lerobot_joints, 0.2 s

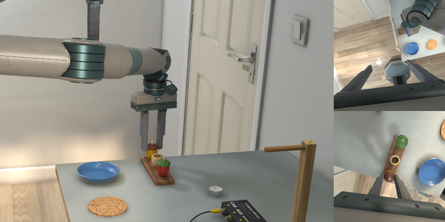R joints 88 10 -100 65 -87 80 -51, 720 -34 61, 0 0 -100, -96 -27 0, 38. L joints 112 28 -88 102 112 -98 75, 551 101 348, 0 0 -100, 0 -100 0, 128. Torso joints 681. Camera 436 -1560 673, 20 93 -31, 98 -19 5
{"right_j1.pos": 88.5, "right_j2.pos": 10.3, "right_j3.pos": -100.1, "right_j4.pos": 64.9, "right_j5.pos": -87.1, "right_j6.pos": 80.0, "right_j7.pos": -51.0, "right_grip.pos": 30, "left_j1.pos": 112.4, "left_j2.pos": 28.2, "left_j3.pos": -87.7, "left_j4.pos": 101.5, "left_j5.pos": 112.0, "left_j6.pos": -98.4, "left_j7.pos": 75.4, "left_grip.pos": 100, "t1.pos": 681.2}

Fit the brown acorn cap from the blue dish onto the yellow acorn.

{"right_j1.pos": 88.4, "right_j2.pos": 10.4, "right_j3.pos": -100.2, "right_j4.pos": 65.0, "right_j5.pos": -87.1, "right_j6.pos": 80.0, "right_j7.pos": -50.9, "right_grip.pos": 47, "left_j1.pos": 112.5, "left_j2.pos": 28.2, "left_j3.pos": -87.7, "left_j4.pos": 101.5, "left_j5.pos": 112.0, "left_j6.pos": -98.4, "left_j7.pos": 75.3, "left_grip.pos": 100, "t1.pos": 680.8}
